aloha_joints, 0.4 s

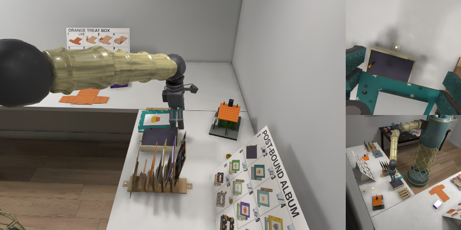R joints 99 30 51 57 113 65 63, 981 -357 1012, 6 -5 -100, -67 -74 0, 109. Torso joints 814. Base. Camera 525 -903 1603, 48 61 -63, 78 -63 -1
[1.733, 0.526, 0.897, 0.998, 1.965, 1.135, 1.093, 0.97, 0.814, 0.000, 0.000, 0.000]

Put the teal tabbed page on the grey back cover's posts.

[1.596, 0.443, 0.953, 0.787, 2.043, 1.169, 0.972, 0.89, 0.814, 0.000, 0.000, 0.000]
